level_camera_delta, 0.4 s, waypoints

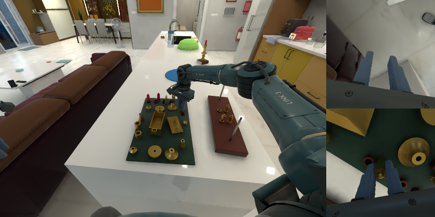R 101 441 574, 0 100 0, -73 0 68, 18. L -522 365 243, -1 100 -1, 59 0 -80, 27. Base. Head -22 38. Camera 486, 0 62 79, 100 0 0

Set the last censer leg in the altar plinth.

R500492500500500500482 L500500500500500500500 B500500500
